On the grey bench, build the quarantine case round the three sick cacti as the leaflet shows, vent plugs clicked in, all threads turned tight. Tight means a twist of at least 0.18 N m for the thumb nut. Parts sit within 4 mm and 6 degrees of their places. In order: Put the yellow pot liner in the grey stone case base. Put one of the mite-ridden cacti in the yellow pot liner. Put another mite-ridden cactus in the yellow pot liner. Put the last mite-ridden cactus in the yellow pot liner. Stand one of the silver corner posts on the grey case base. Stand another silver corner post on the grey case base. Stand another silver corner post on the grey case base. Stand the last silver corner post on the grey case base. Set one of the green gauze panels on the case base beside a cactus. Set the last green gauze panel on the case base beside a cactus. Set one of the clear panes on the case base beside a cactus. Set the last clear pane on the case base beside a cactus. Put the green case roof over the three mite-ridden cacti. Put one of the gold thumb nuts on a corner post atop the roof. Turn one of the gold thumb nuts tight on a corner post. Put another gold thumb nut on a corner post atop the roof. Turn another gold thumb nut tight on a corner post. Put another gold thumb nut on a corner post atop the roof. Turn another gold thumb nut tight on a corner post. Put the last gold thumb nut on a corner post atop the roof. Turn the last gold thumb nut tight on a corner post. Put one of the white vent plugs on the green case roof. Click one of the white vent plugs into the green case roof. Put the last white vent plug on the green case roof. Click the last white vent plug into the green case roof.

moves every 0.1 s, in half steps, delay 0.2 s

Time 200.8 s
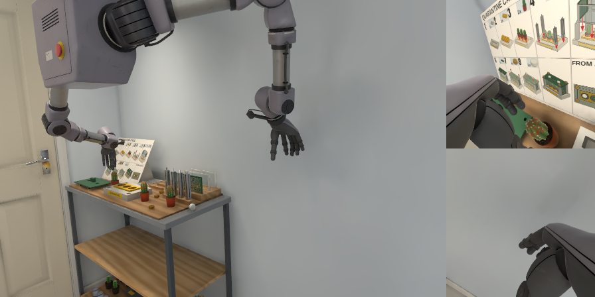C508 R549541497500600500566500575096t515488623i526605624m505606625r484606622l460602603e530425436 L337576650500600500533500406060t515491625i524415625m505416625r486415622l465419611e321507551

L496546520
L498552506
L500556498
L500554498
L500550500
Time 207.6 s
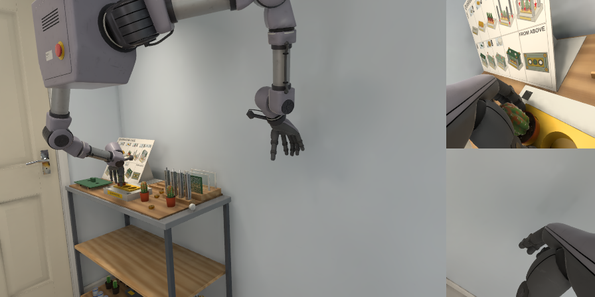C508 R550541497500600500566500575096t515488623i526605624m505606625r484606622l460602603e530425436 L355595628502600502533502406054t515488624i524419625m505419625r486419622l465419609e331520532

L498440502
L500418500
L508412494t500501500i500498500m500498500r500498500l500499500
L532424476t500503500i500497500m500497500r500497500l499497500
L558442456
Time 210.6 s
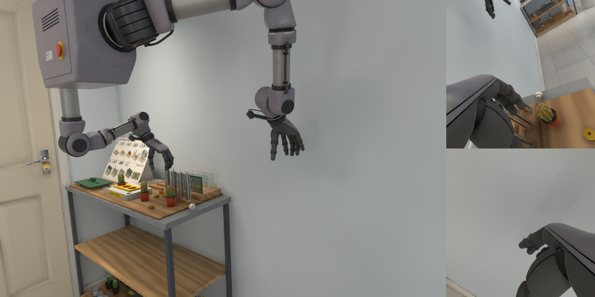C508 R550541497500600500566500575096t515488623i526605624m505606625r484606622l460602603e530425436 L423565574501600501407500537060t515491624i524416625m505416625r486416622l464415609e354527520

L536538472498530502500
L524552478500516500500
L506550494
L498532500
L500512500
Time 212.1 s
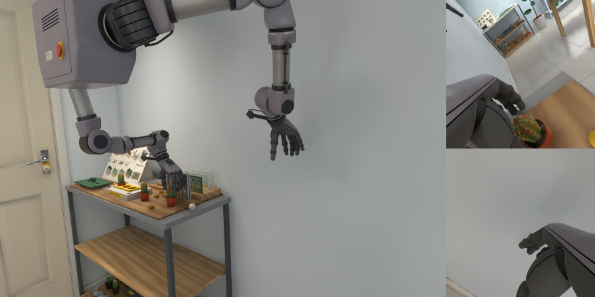C508 R549541497500600500566500575096t515488623i526605624m505606625r484606622l460602603e530425436 L434590565500600500424500565060t515491624i524416625m505416625r486416622l464415609e375526518

L498528500
L500510500
hold
Lt500497500i500502500m500502500r500502500l500502500
Lt500494500i500505500m500505500r500505500l501505500
Lt500490500i499508500m500509500r501508500l502508500
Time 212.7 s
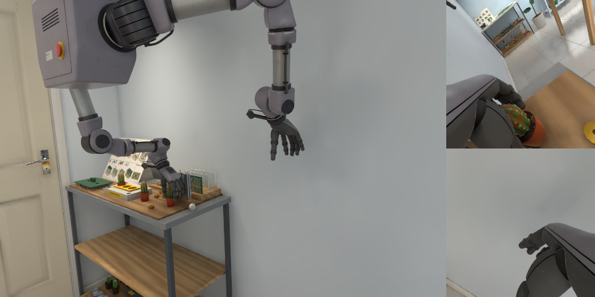C508 R550541497500600500566500575096t515488623i526605624m505606625r484606622l460602603e530425436 L434598565500600500424500565060t515491624i524416625m505416625r486416622l464415609e376526520

Lt500489500i499510500m500511500r501510500l502510500
Lt501498500i500501500m500501500r501506500l501505500
Lt501494499i500503499m500501499r500505500l501505500
Lt501491498i500504499m500500499
Lt501489498i499507499m500503499r500503500l501503500
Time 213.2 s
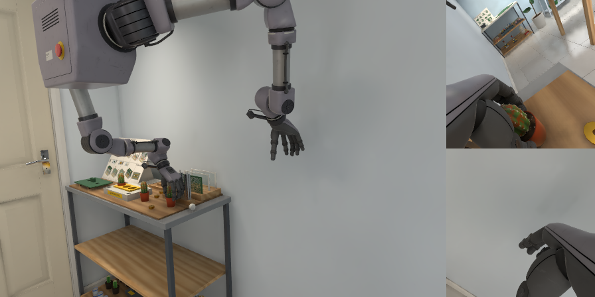C508 R550541497500600500566500575096t515488623i526605624m505606625r484606622l460602603e530425436 L434597565500600500424500565043t515482624i523424626m505424626r487426622l466426609e376526520

L500496500m500503500
L500476500i499507499m500504500r500502500
L500454500l500501500
L500448500t501490499i499507499l500501500
L500454500r500501500
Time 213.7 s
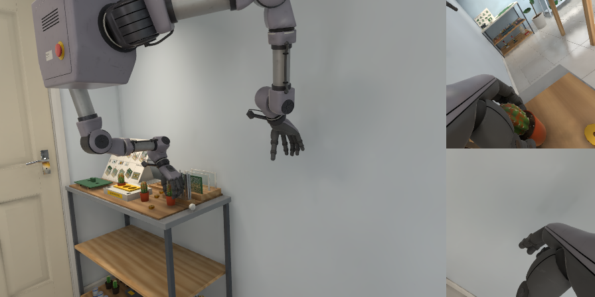C508 R549541497500600500566500575096t515488623i526605624m505606625r484606622l460602603e530425436 L434594565500600500424500565039t515479624i523425625m505425625r487430622l467429609e375526519

L500470500
hold
hold
Lm500505498l500501500
Lt500490498i500506499m500507498r500501500l500502500
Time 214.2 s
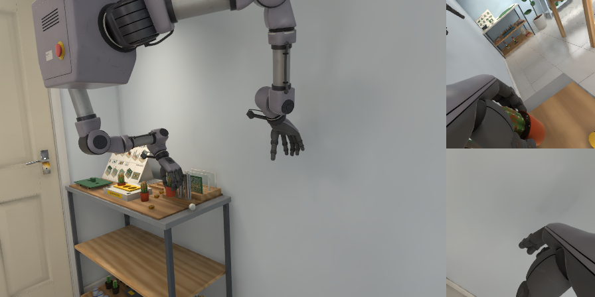C508 R550541497500600500566500575096t515488623i526605624m505606625r484606622l460602603e530425436 L434586565500600500424500565038t515479624i523427625m505424626r487431622l467429609e375526517

L484486498500494500500
L462466492500486500500
L438450490500478500500
L422440491500472500500
L412446505500468500500
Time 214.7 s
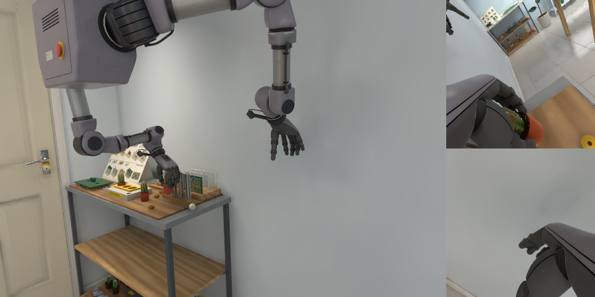C508 R550541497500600500566500575096t515488623i526605624m505606625r484606622l460602603e530425436 L429581564500600500420500560038t515479624i523427625m505425625r487432622l467431609e370527515

L406456521498466500500
L410472541498468500500
L412486553500468500500
L414494561500470500500
L414498565500470500500
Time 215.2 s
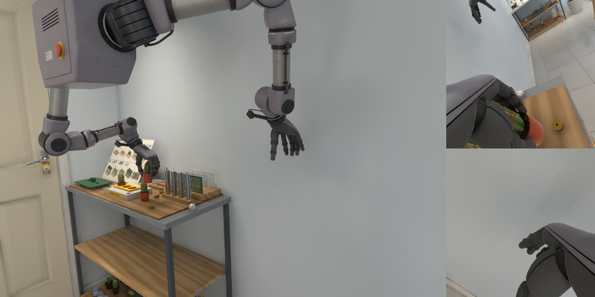C508 R549541497500600500566500575096t515488623i526605624m505606625r484606622l460602603e530425436 L406570569500600500406500534038t515479624i523427625m505425625r487432622l467431609e337524516

L416502571500470500500
L420506569500470500500
L426510574500470500500
L427516580502468500500
L439524584502468500500t502489498i500504500
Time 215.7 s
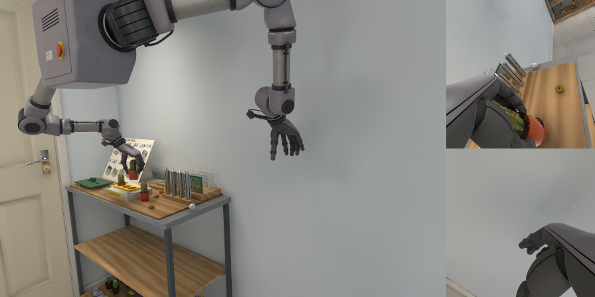C508 R550541497500600500566500575096t515488623i526605624m505606625r484606622l460602603e530425436 L384570587500600499400500507038t515479624i523427625m505425625r487432622l467431609e306504535

L449532586500470500500
L457538590500470500500
L463540586502472502500
L472536572502476502500
L478530558502482500500
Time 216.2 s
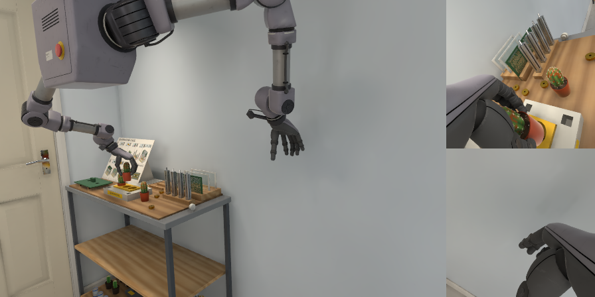C508 R549541497500600500566500575096t515488623i526605624m505606625r484606622l460602603e530425436 L369578610501600499402500478038t516479624i523427625m505425625r487432622l467431609e303497545

L486518534502490500500
hold
L500500502
hold
hold
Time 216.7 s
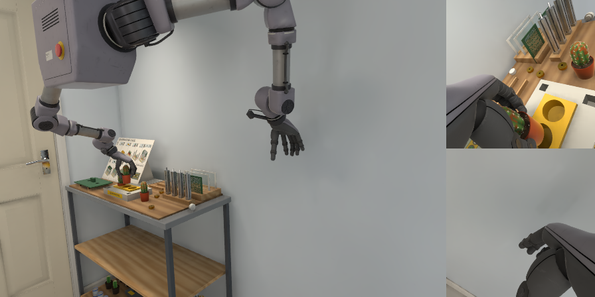C508 R549541497500600500566500575096t515488623i526605624m505606625r484606622l460602603e530425436 L365583620500600500405500467038t516479624i523427625m505425625r487432622l467431609e310502548

L500506494504498498500
L498516488510498496500
L496520486510500496500
L498516492506500496500t500489498i500505499
L498514498
L500514500
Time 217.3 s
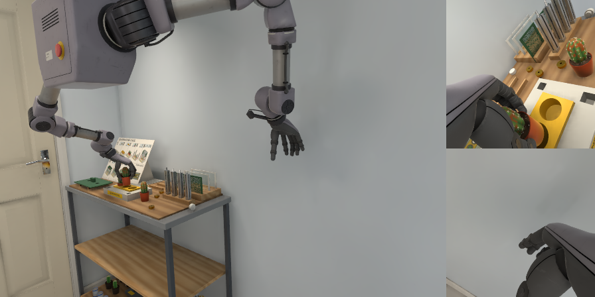C508 R549541497500600500566500575096t515488623i526605624m505606625r484606622l460602603e530425436 L365586618502600505406504467038t516479624i523427625m505425625r487432622l467431609e309502545

L500518500
L500524500
L500528502
L502528502
L500520500
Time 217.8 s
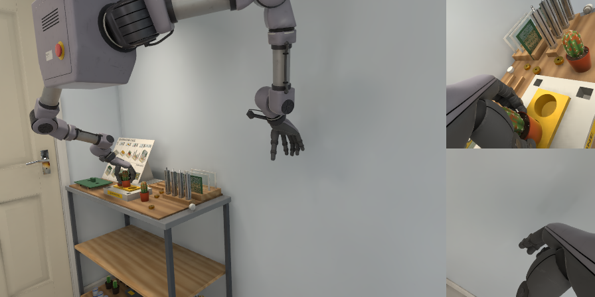C508 R550541497500600500566500575096t515488623i526605624m505606625r484606622l460602603e530425436 L365591618503600506406505467038t515479624i523427625m505425625r487432622l467431609e312505544

hold
hold
L500504498
hold
L500494498
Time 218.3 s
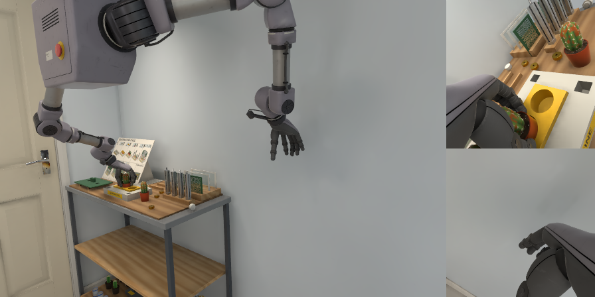C508 R549541497500600500566500575096t515488623i526605624m505606625r484606622l460602603e530425436 L365595619503600506406505467038t515479624i523427625m505425625r487432622l467431609e315507544

L500478498
L500466498
L498460500
L500462500
L500462502
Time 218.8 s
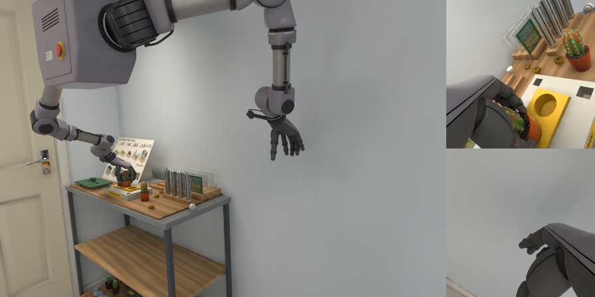C508 R549541497500600500566500575096t515488623i526605624m505606625r484606622l460602603e530425436 L365590618503600506406505467038t515479624i523427625m505425625r487432622l467431609e312505544

L500474500
hold
L500498500
hold
hold
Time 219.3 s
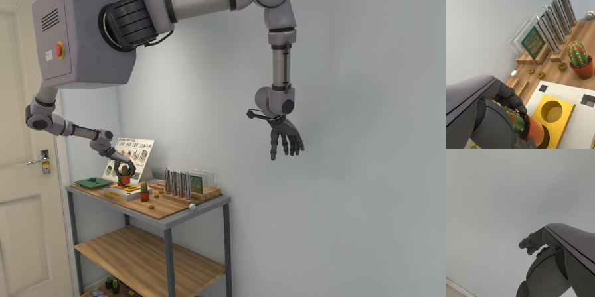C508 R550541497500600500566500575096t515488623i526605624m505606625r484606622l460602603e530425436 L365584618503600506406505467038t515479624i523427625m505425625r487432622l467431609e307500545

hold
L502510498506500504500
L502518498510500510500
L502520496
L502516500504500504500
L500514502
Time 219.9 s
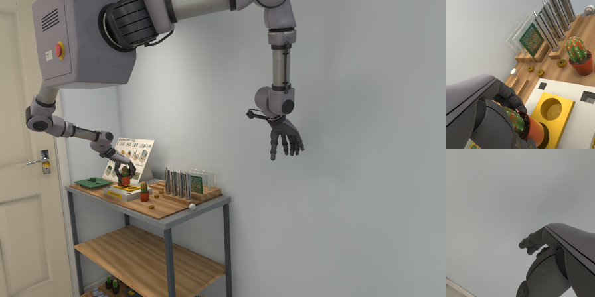C508 R549541497500600500566500575096t515488623i526605624m505606625r484606622l460602603e530425436 L365585618500600509406503467038t515479624i523427625m505425625r487432622l467431609e308502543

L502516500
L500520500
L500526500
L500528500
L500526500
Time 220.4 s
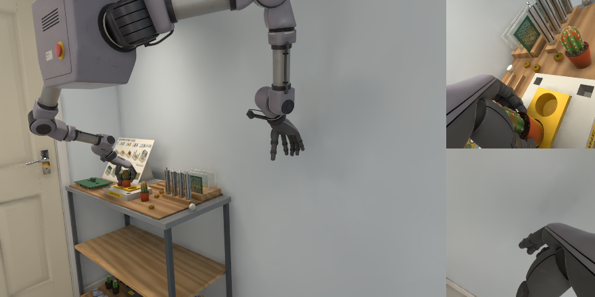C508 R550541497500600500566500575096t515488623i526605624m505606625r484606622l460602603e530425436 L365590618498599511406502467038t515479624i523427625m505425625r487432622l467431609e312506542

L500516500
hold
hold
L500488498
L500474498
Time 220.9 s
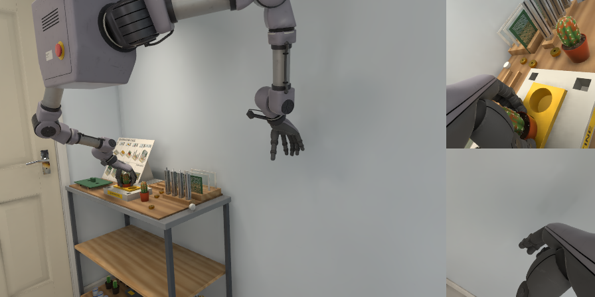C508 R549541497500600500566500575096t515488623i526605624m505606625r484606622l460602603e530425436 L365595618498599511406502467038t515479624i523427625m505425625r487432622l467431609e315508541

L498464500
L498462502
L500462500
L502464500
L500478500
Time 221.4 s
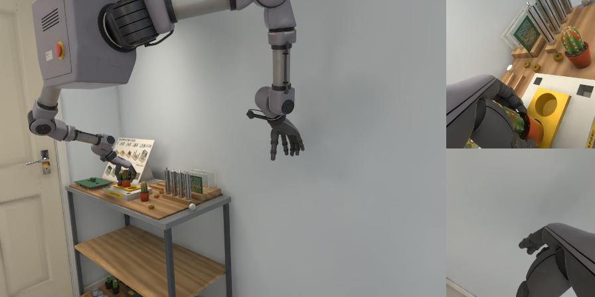C508 R549541497500600500566500575096t515488623i526605624m505606625r484606622l460602603e530425436 L365588618498599511406502467038t515479624i523427625m505425625r487432622l467431609e310505542

hold
L500498500
hold
L500500500
L500510500
L500520502
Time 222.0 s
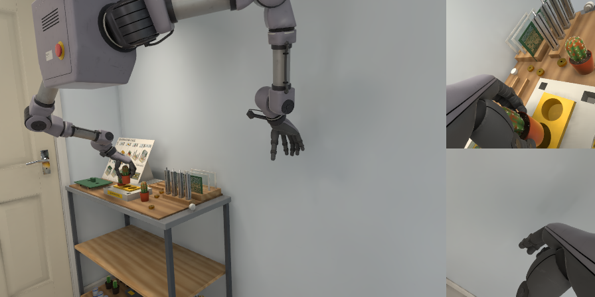C508 R550541497500600500566500575096t515488623i526605624m505606625r484606622l460602603e530425436 L365583618498599511406502467038t515479624i523427625m505425625r487432622l467431609e307501542

L500520502
L500516500
L498516498
L500516500
L500520502
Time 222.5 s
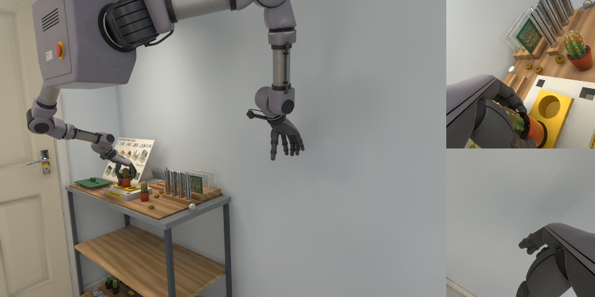C508 R550541497500600500566500575096t515488623i526605624m505606625r484606622l460602603e530425436 L365587618499599511406502467038t515479624i523427625m505425625r487432622l467431609e310504542

L500524502500500502500
L500526500
L502524498
L500516498
L500506500
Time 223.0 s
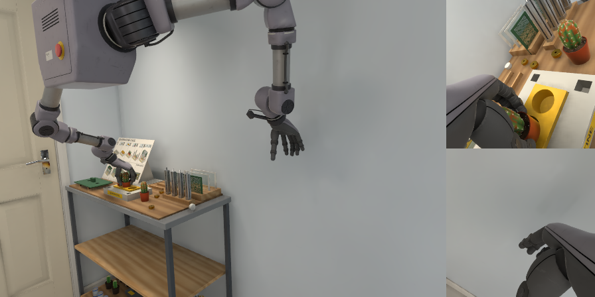C508 R550541497500600500566500575096t515488623i526605624m505606625r484606622l460602603e530425436 L365593618498599511406501467038t515479624i523427625m505425625r487432622l467431609e314508541

Lt500489498i500503500m500507498
hold
L498502500
L498488500
L500474500
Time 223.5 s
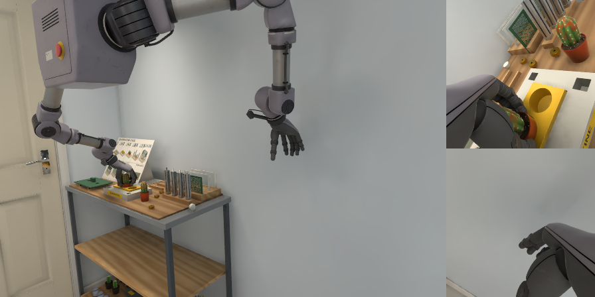C508 R549541497500600500566500575096t515488623i526605624m505606625r484606622l460602603e530425436 L365595618498599511406502467038t515479624i523428625m505425625r487432622l467431609e316509541

L500464500
L500462500
L500462500
L500464500
L498478500
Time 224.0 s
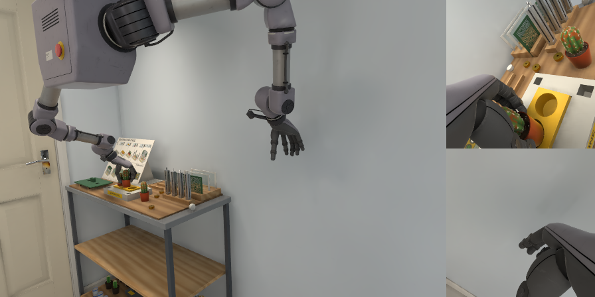C508 R550541497500600500566500575096t515488623i526605624m505606625r484606622l460602603e530425436 L365588618498599511406501467038t515479624i523427625m505425625r487432622l467431609e311505542

L500492500
hold
hold
L500510500
L500520500
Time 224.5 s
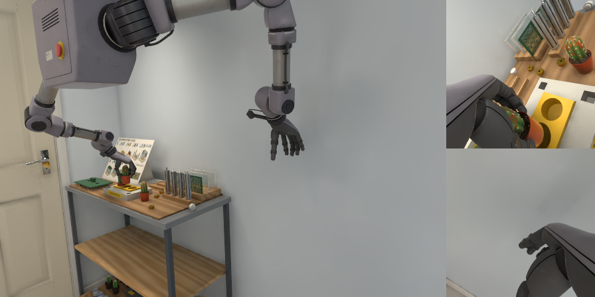C508 R550541497500600500566500575096t515488623i526605624m505606625r484606622l460602603e530425436 L365583618498599511406501467038t515479624i523427625m505425625r487432622l467431609e307502542

L500520500
L500516500
L500514500
L500516500
L500520500
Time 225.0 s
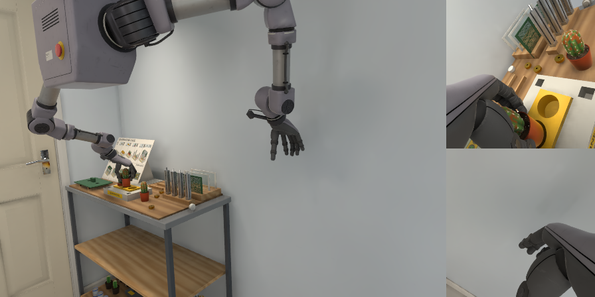C508 R549541497500600500566500575096t515488623i526605624m505606625r484606622l460602603e530425436 L365588618498599511406501467038t515479624i523427625m505425625r487432622l467431609e310504542

L500526500
L500528500498500500500
L500524502
L500514502
hold
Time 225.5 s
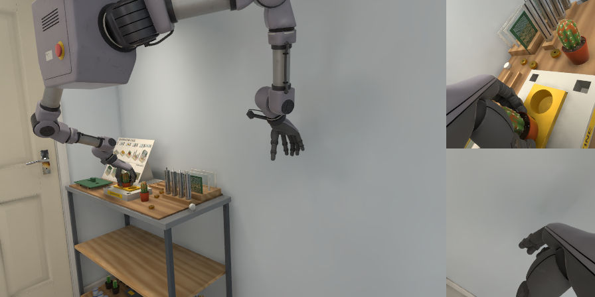C508 R550541497500600500566500575096t515488623i526605624m505606625r484606622l460602603e530425436 L365594618498599510406501467038t515479624i523427625m505425625r487432622l467431609e314508541

hold
Lt502489498
L498502498
L498488498
L498474498
L500464500500500500500
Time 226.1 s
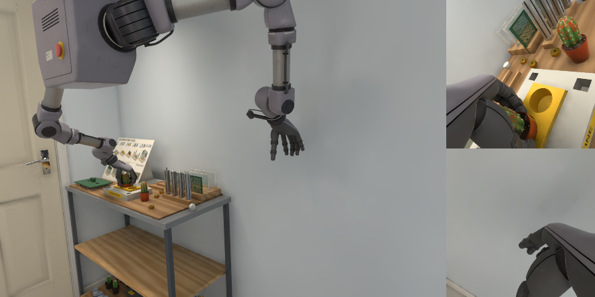C508 R549541497500600500566500575096t515488623i526605624m505606625r484606622l460602603e530425436 L365595618498599510406502467038t515479624i523427625m505425625r487432622l467431609e316509542

L500462502
L500462502
L500464500
L500478500
hold
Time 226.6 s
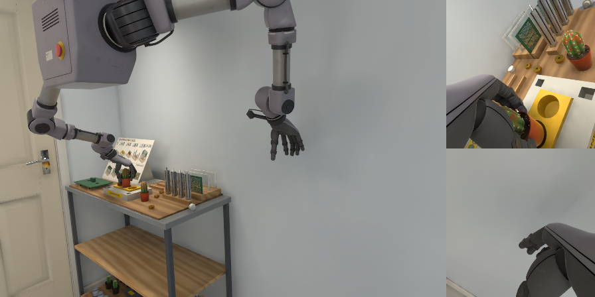C508 R550541497500600500566500575096t515488623i526605624m505606625r484606622l460602603e530425436 L365586618498599510406501467038t516479624i523427625m505425625r487432622l467431609e309504542

Lt500490498i500504499
L500498500
hold
L500500500
L500510502
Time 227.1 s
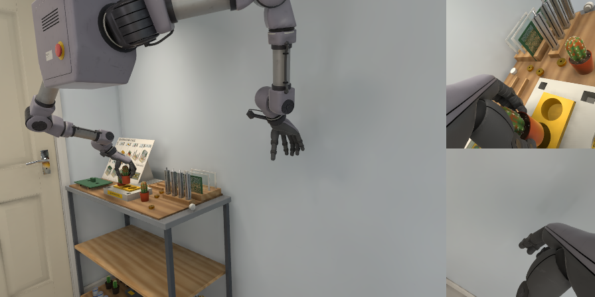C508 R550541497500600500566500575096t515488623i526605624m505606625r484606622l460602603e530425436 L365583618498600510406501467038t515479624i523427625m505425625r487432622l467431609e307502543

L500518502
L500520500
L500516500
L500514500
L500514500
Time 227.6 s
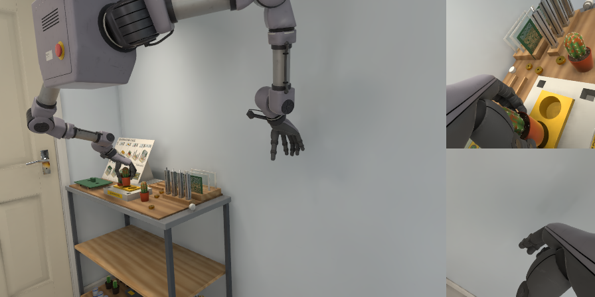C508 R550541497500600500566500575096t515488623i526605624m505606625r484606622l460602603e530425436 L365586618498600510406501467038t515479624i523427625m505425625r487432622l467431609e310504542

L500520500
L500524500
L500526500
L500522500
L500514500500500502500
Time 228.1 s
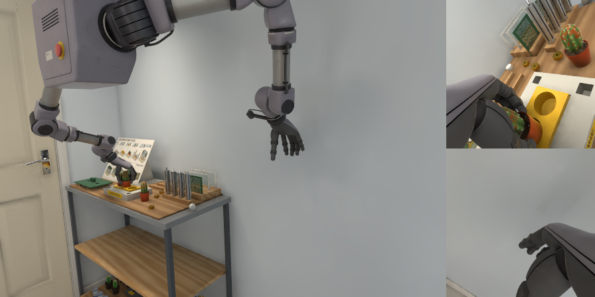C508 R550541497500600500566500575096t515488623i526605624m505606625r484606622l460602603e530425436 L365591618498600510406501467038t515479624i523427625m505425625r487432622l467431609e313507542

L500504500
hold
hold
Lt500495499i500502500m500503499
Lt500501500i500501500m500501500
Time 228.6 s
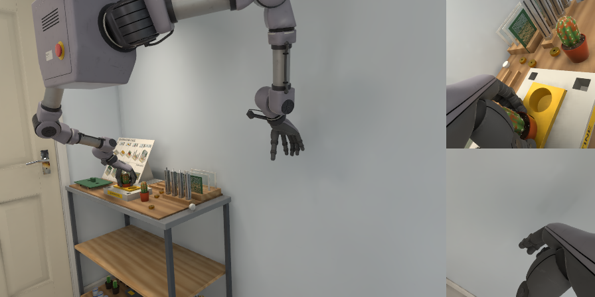C508 R550541497500600500566500575096t515488623i526605624m505606625r484606622l460602603e530425436 L365595618497599510406501467038t515479624i523427625m505425625r487432622l467431609e316509542

Li500499500m500499500r500499500l500499500
hold
Lt500501500i500498500m500499500r500498500l500498500
Li500498500m500499500r500498500l500498500
Lt500505500i501494500m500495500r499494500l499495500
Lt500506500i501491500m500494500r499490500l498491500
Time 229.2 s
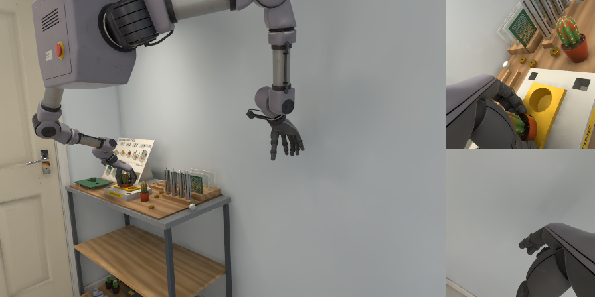C508 R549541497500600500566500575096t515488623i526605624m505606625r484606622l460602603e530425436 L365595618497599510406501467042t515481624i523426625m505423625r487431622l467430609e316509542

Li501494500r499490500l498490500
Lm500499500
hold
Li500501500
L500486500
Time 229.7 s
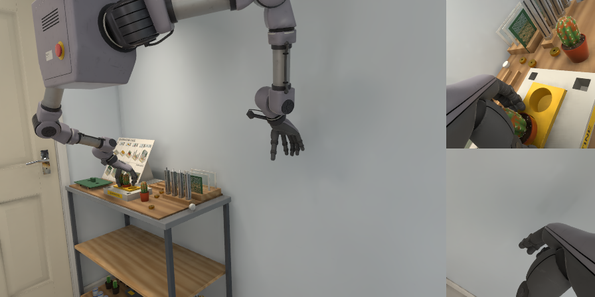C508 R550541497500600500566500575096t515488623i526605624m505606625r484606622l460602603e530425436 L365595618497599510406501467054t515487624i524418625m505418625r486419622l465419609e316509542

L500458500
L498432502
L500420500
L512426486500496498500t500503500i500497500m500497500r500496500l499497500
L532444462498492498500
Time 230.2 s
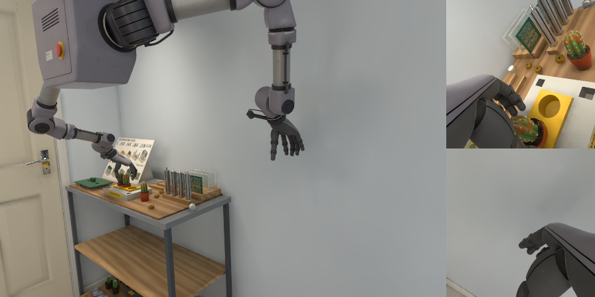C508 R549541497500600500566500575096t515488623i526605624m505606625r484606622l460602603e530425436 L365584618497599510406500467054t515488624i524419625m505419625r486419622l465419609e310504542

L552462440494488498500
L562480428494484496500r500499500l500499500
L567492422494482496500
L567500422492482496500
L566506424492484498500
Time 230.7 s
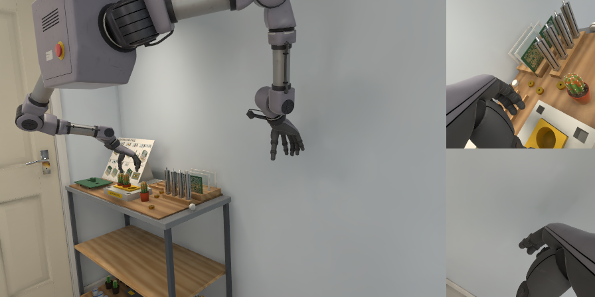C508 R550541497500600500566500575096t515488623i526605624m505606625r484606622l460602603e530425436 L376573605498600507409501458059t515490624i524416625m505416625r486415622l464415609e303500536

L564512428494486498500
L554516438496488498500
L542516452496490498500
L526510470496492498500
L512506486498496500500
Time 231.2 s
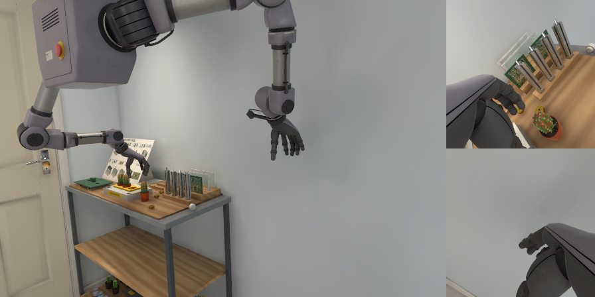C508 R550541497500600500566500575096t515488623i526605624m505606625r484606622l460602603e530425436 L392575587500600501416500446060t515490624i524416625m505416625r486415622l464415609e320517513

L502502498
L500500500
hold
L506508506
L518522522
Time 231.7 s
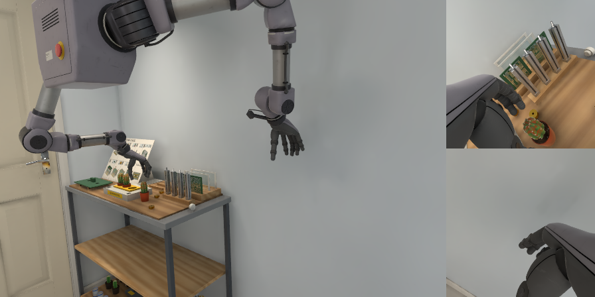C508 R549541497500600500566500575096t515488623i526605624m505606625r484606622l460602603e530425436 L395576584500600500417500443060t515490624i524416625m505416625r486415622l464415609e325520507

L522536524
L514548514
L502556502
L498556500
L500554500
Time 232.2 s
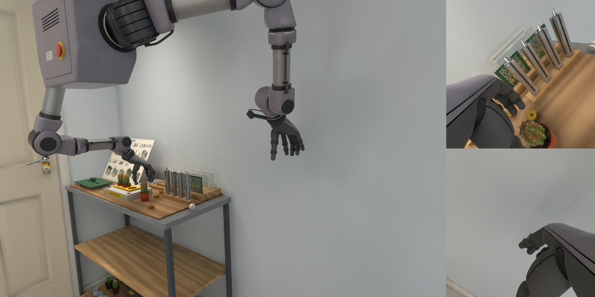C508 R550541497500600500566500575096t515488623i526605624m505606625r484606622l460602603e530425436 L398585588500600500417500444060t515490624i524416625m505416625r486415622l464415609e332522510

L500550498
L500538500
hold
L500504500
hold
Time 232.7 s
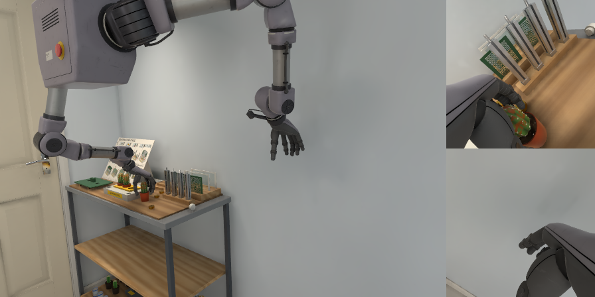C508 R550541497500600500566500575096t515488623i526605624m505606625r484606622l460602603e530425436 L398598588500600500417500444060t515490624i524416625m505416625r486415622l464415609e337524510

Lt500496500i500504500m500504500r500503500l501503500
Lt500492500i499507500m500507500r501507500l501507500
Lt500489500i499510500m500510500r501510500l502509500
Lt500494500i499507500
Lt500496500i500502500m500501500r501506500l501505500
Lt501494499i500502499m500499499
